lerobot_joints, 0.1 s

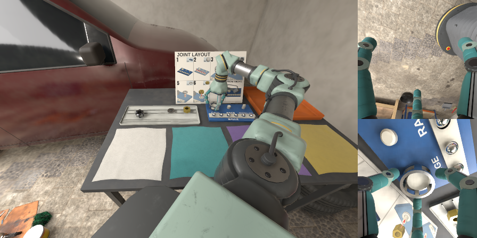R joints 95 96 -93 80 -127 112 61, 295 -689 40, 0 0 -100, 40 92 0, 71, tips 0 -44 146, 37 22 146, -37 21 146. L joints -13 113 25 123 -98 104 -83, 336 391 171, 0 0 -100, 0 -100 0, 142, tips 0 82 147, 71 -41 147, -71 -41 147. Torso joints 246. Base. Head -52 42. Camera 75 -67 488, 46 -58 -67, -79 -62 0
{"right_j1.pos": 94.5, "right_j2.pos": 95.8, "right_j3.pos": -92.6, "right_j4.pos": 80.0, "right_j5.pos": -127.4, "right_j6.pos": 111.9, "right_j7.pos": 61.1, "right_grip.pos": 50, "right_thumb_x.pos": 0.0, "right_thumb_y.pos": -43.5, "right_thumb_z.pos": 146.4, "right_index_x.pos": 37.5, "right_index_y.pos": 21.9, "right_index_z.pos": 146.5, "right_middle_x.pos": -37.2, "right_middle_y.pos": 21.3, "right_middle_z.pos": 146.0, "left_j1.pos": -13.4, "left_j2.pos": 112.9, "left_j3.pos": 24.7, "left_j4.pos": 122.8, "left_j5.pos": -98.5, "left_j6.pos": 103.9, "left_j7.pos": -83.0, "left_grip.pos": 100, "left_thumb_x.pos": 0.0, "left_thumb_y.pos": 82.0, "left_thumb_z.pos": 146.6, "left_index_x.pos": 71.1, "left_index_y.pos": -41.0, "left_index_z.pos": 146.5, "left_middle_x.pos": -71.1, "left_middle_y.pos": -41.0, "left_middle_z.pos": 146.5, "t1.pos": 245.9, "forward.pos": 0.0, "left.pos": 0.0, "turn_left.pos": 0.0, "pan.pos": -51.9, "tilt.pos": 42.0}

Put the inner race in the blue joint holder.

{"right_j1.pos": 94.9, "right_j2.pos": 95.3, "right_j3.pos": -87.4, "right_j4.pos": 80.2, "right_j5.pos": -132.7, "right_j6.pos": 119.9, "right_j7.pos": 57.3, "right_grip.pos": 50, "right_thumb_x.pos": 0.0, "right_thumb_y.pos": -43.8, "right_thumb_z.pos": 146.4, "right_index_x.pos": 37.7, "right_index_y.pos": 22.2, "right_index_z.pos": 146.5, "right_middle_x.pos": -37.6, "right_middle_y.pos": 21.4, "right_middle_z.pos": 146.1, "left_j1.pos": -13.4, "left_j2.pos": 112.9, "left_j3.pos": 24.7, "left_j4.pos": 122.8, "left_j5.pos": -98.5, "left_j6.pos": 103.9, "left_j7.pos": -83.0, "left_grip.pos": 100, "left_thumb_x.pos": 0.0, "left_thumb_y.pos": 82.0, "left_thumb_z.pos": 146.6, "left_index_x.pos": 71.1, "left_index_y.pos": -41.0, "left_index_z.pos": 146.5, "left_middle_x.pos": -71.1, "left_middle_y.pos": -41.0, "left_middle_z.pos": 146.5, "t1.pos": 245.9, "forward.pos": 0.0, "left.pos": 0.0, "turn_left.pos": 0.0, "pan.pos": -51.9, "tilt.pos": 42.0}
